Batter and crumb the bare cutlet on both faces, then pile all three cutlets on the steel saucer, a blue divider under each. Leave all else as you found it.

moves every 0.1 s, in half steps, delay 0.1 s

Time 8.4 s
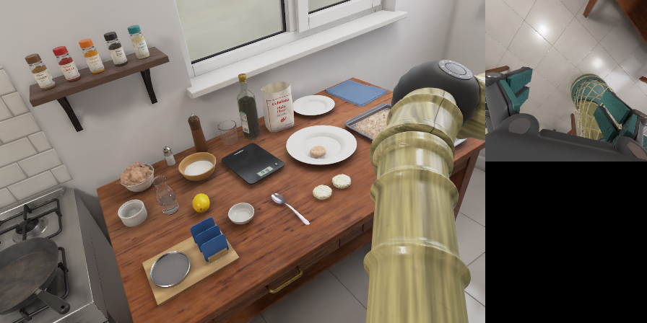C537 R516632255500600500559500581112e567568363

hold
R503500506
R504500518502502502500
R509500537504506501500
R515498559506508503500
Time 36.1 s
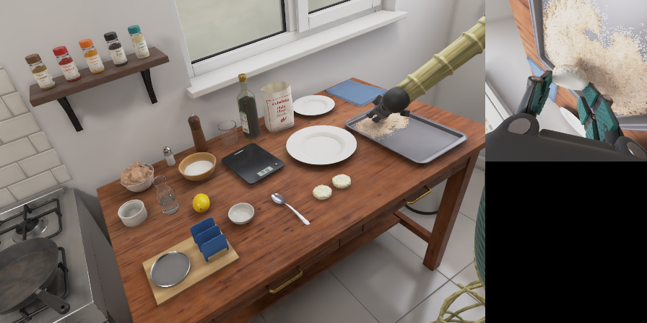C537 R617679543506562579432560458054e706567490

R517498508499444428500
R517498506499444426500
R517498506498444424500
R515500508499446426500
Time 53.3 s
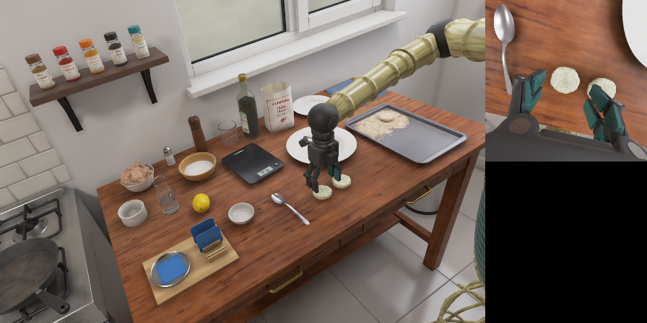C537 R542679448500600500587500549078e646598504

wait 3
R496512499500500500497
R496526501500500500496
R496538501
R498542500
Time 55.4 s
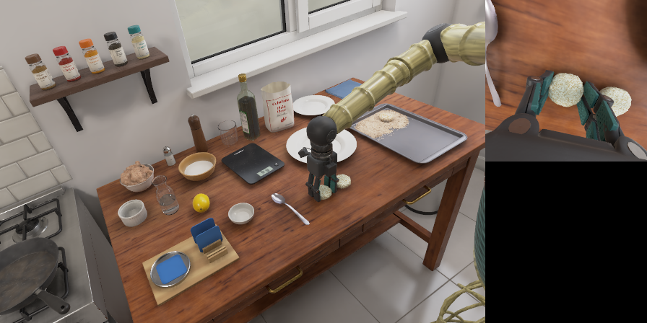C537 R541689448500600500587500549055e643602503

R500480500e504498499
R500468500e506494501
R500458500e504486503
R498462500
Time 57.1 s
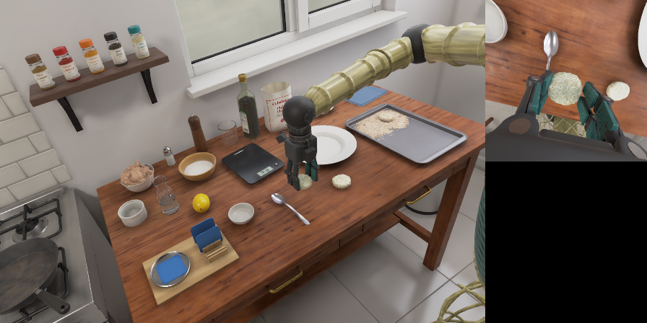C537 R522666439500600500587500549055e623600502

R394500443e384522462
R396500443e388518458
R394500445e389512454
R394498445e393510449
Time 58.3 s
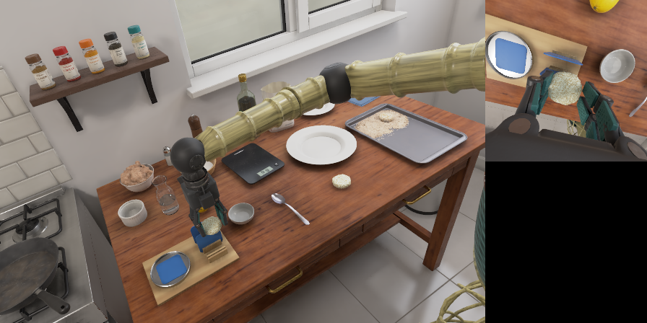C537 R452665403501600499587499549055e553605465

R401522450e428500410
R412540455e438508411
R427558463
R442570471
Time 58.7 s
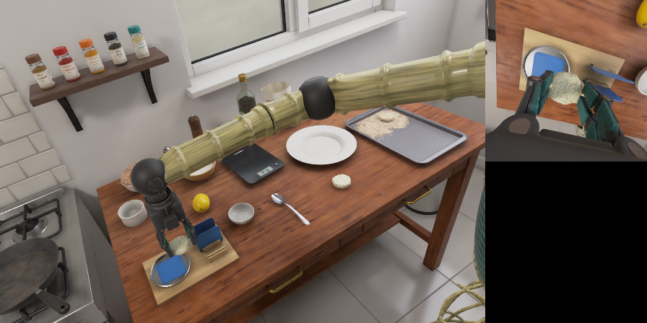C537 R430670391502600499587499549055e537605445

R464564482
R481548492
R492530499
R500518502500500502515
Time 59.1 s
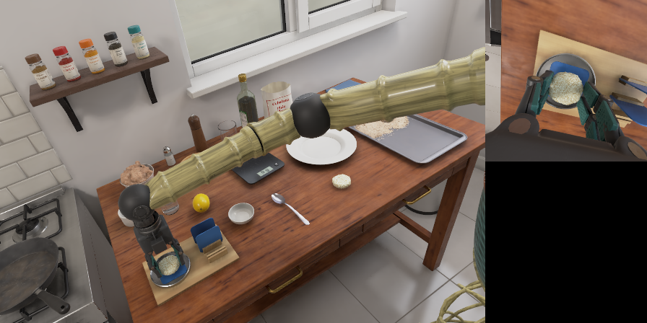C537 R421683387501600500587499549055e531609432

hold
hold
hold
hold
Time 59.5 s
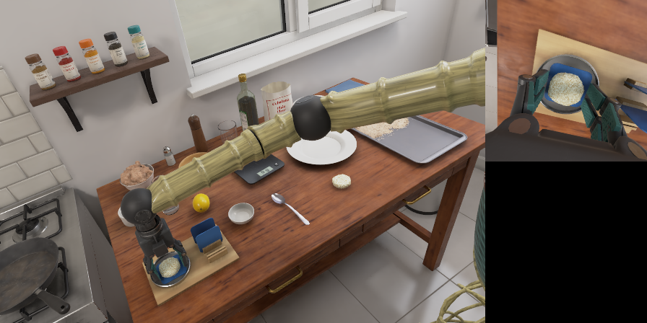C537 R421685387500600500587500549070e531610432

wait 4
R502500502
hold
R500500500
hold
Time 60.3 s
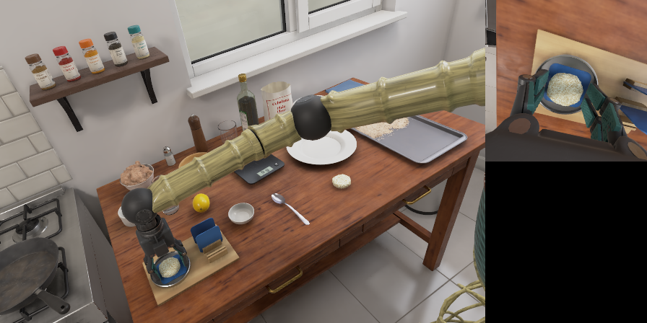C537 R421685387500600500587500549070e531610432

R500496500500500500503
R500486500
R502474500502500502509
R508462497506500503500
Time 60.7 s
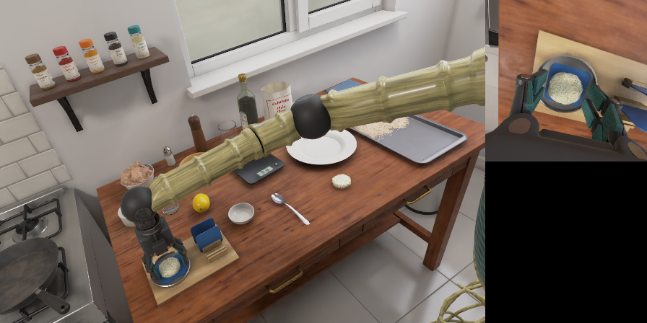C537 R421683387500600500587500549076e531609433

R515456494515498508507e507482525
R529464490526498515500e510482531
R543480489537500520506e510480531
R551492491543500525500e507480527
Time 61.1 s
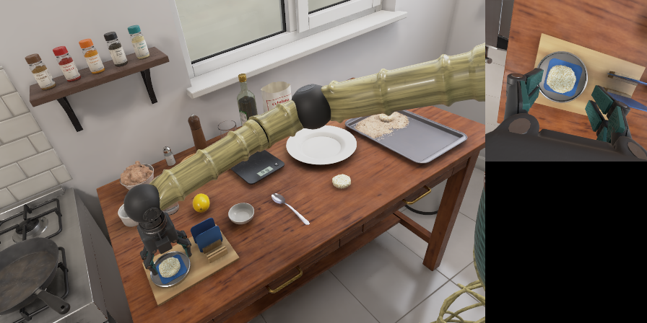C537 R426675386491598515587500549089e532605438

R556496495546500526500e505480522
R561498504547500524500e504484516
R568502512547500524500
R569506519547502524500
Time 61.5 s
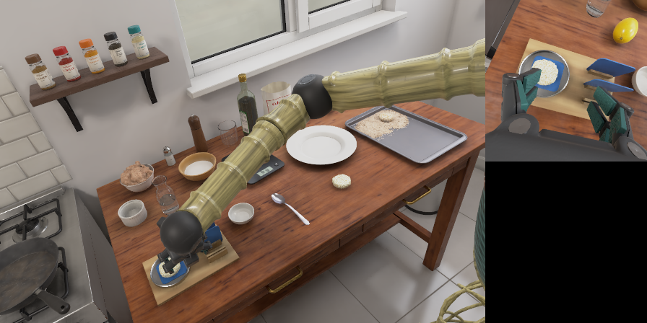C537 R439675386473584547587501550092e534601444

R564506526545502524500
R554512531541502521500
R543514535535502518500e502506500
R526512529526502511500
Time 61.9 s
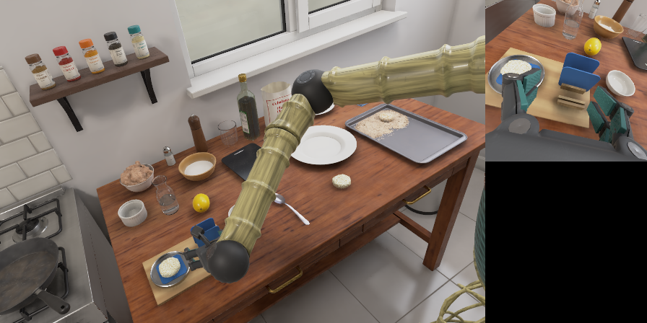C537 R452676392460559570587501550092e535599446

R514508518515500506500
R505504507506500503500
hold
hold
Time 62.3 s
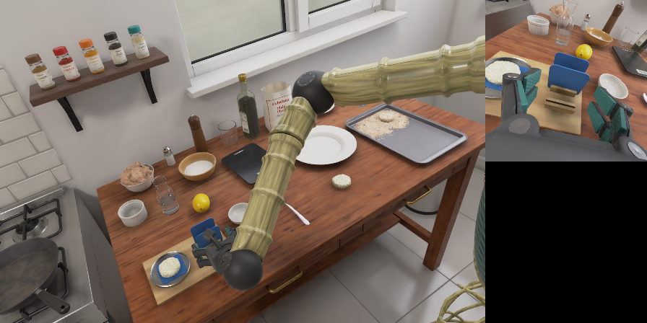C537 R455678395457550575587500550092e535600446

hold
R497504506
R494510513502500500497
R491514521
R489516522500500500496
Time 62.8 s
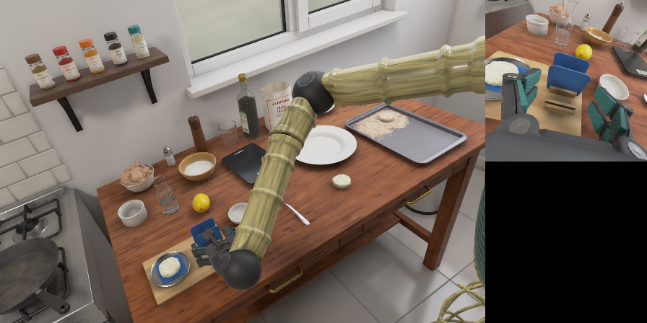C537 R454679396457550575587500549090e535600446

R490512519
R493508511
R497504504
hold
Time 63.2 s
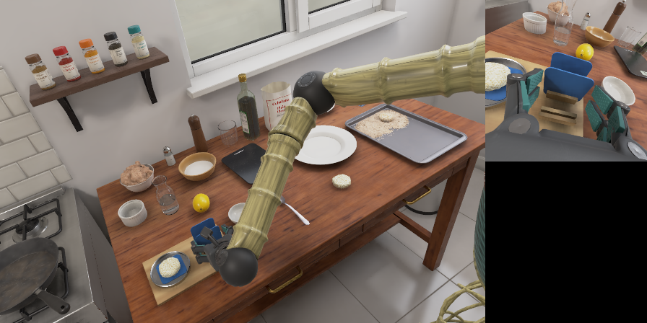C537 R452682401457550575587500549086e536600447

hold
R500498500500500500485
hold
hold
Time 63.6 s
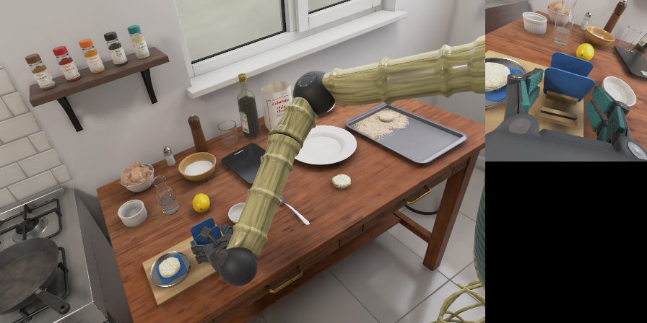C537 R452682401457550575587500549080e536600447

R500500498
R500500498500500500493
hold
R502496500500500500504
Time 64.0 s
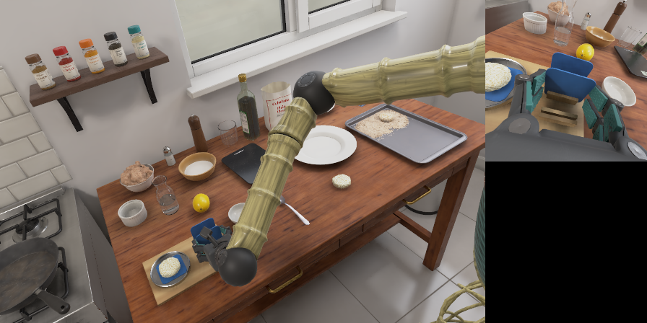C537 R452682401457550575587500549075e536600447

R502486500
R500472500
R500458500e502480512
R500456500e501482510
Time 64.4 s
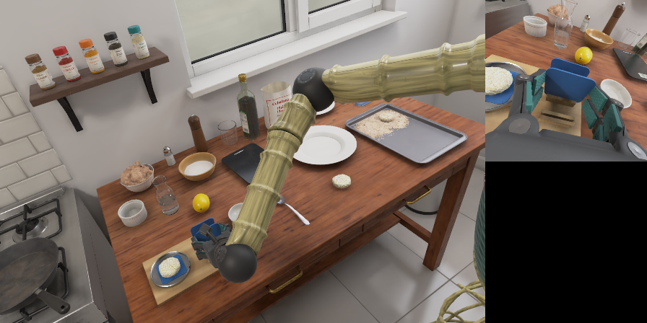C537 R452677401457550575587500550075e536598448

R500466500
R498480500
hold
R500498500
